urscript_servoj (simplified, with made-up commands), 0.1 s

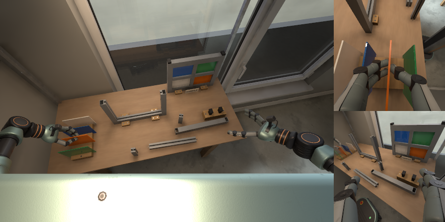R joints -37 61 103 138 -30 -7, 405 -332 1061, 59 65 -48, 71 -70 -7, 126, tips 0 -75 146, 12 74 147, -12 74 147. L joints 1 45 56 81 -77 -22, 381 483 924, 11 -51 -85, -98 -21 0, 0, tips 0 7 145, 12 -8 146, -12 -8 146. Torso joints 940. Base. Head 0 61. Camera 119 0 1684, 48 0 -87, 0 -100 0
right: servoj([-0.6410, 1.0608, 1.7898, 2.4037, -0.5273, -0.1224])
right: rq_move(0)
right: set_thumb([0.000, -0.075, 0.146])
right: set_index([0.012, 0.074, 0.147])
right: set_middle([-0.012, 0.074, 0.147])
left: servoj([0.0162, 0.7784, 0.9837, 1.4187, -1.3485, -0.3914])
left: rq_move(255)
left: set_thumb([0.000, 0.007, 0.145])
left: set_index([0.012, -0.008, 0.146])
left: set_middle([-0.012, -0.008, 0.146])
set_torso([0.940])
set_base([0.000, 0.000, 0.0000])
set_head([-0.0009, 1.0632])

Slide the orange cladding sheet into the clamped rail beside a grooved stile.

right: servoj([-0.6383, 1.0586, 1.7874, 2.3998, -0.5301, -0.1195])
left: servoj([-0.0055, 0.7951, 1.1059, 1.4427, -1.3878, -0.2855])
left: set_thumb([0.000, -0.016, 0.131])
left: set_index([0.012, 0.011, 0.136])
left: set_middle([-0.012, 0.011, 0.136])
set_base([0.000, 0.000, -0.0001])
